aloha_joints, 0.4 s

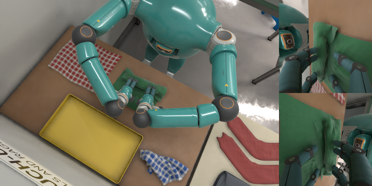R joints 132 38 -100 74 145 -101 -128, 421 -34 842, -71 -5 -70, -70 -10 71, 41, tips 0 -29 146, 12 29 147, -12 28 147. L joints 129 51 -97 87 -34 91 64, 410 56 840, -68 -14 -72, 71 9 -70, 41, tips 0 30 145, 12 -28 146, -12 -28 147. Torso joints 310. Base. Camera 700 101 1669, -31 -10 -95, -49 87 7
[2.254, 0.889, -1.691, 1.521, -0.599, 1.586, 1.120, 0.32, 0.000, 0.030, 0.145, 0.012, -0.028, 0.146, -0.012, -0.028, 0.147, 2.299, 0.671, -1.738, 1.300, 2.536, -1.769, -2.241, 0.32, 0.000, -0.029, 0.146, 0.012, 0.029, 0.147, -0.012, 0.028, 0.147, 0.310, 0.000, 0.000, 0.000]

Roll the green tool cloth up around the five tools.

[2.327, 0.941, -1.708, 1.658, -0.716, 1.461, 1.183, 0.36, 0.000, 0.032, 0.145, 0.012, -0.031, 0.146, -0.012, -0.031, 0.147, 2.351, 0.750, -1.722, 1.464, 2.428, -1.619, -2.185, 0.37, 0.000, -0.032, 0.146, 0.012, 0.031, 0.147, -0.012, 0.031, 0.147, 0.310, 0.000, 0.000, 0.000]
